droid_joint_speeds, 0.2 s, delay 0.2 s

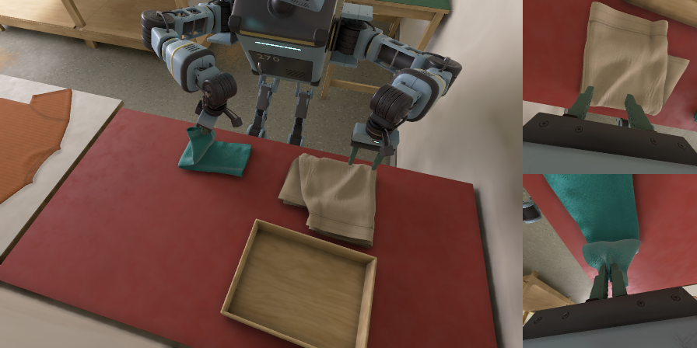R joints 142 19 -104 85 99 -104 -28, 550 -149 143, 0 -38 -92, 100 1 -1, 8. L joints 134 57 -84 93 91 -99 36, 563 361 174, 14 1 -99, 0 -100 -1, 57. Torso joints 323. Base. Camera 1074 202 833, -50 -15 -85, -28 96 0

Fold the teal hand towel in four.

[0.11, -0.46, -0.32, -0.25, 0.15, 0.00, 0.07, 0.96, -0.01, 0.01, 0.00, 0.00, 0.00, 0.01, 0.00, 0.49, 0.003, 0.000, 0.000, 0.00]
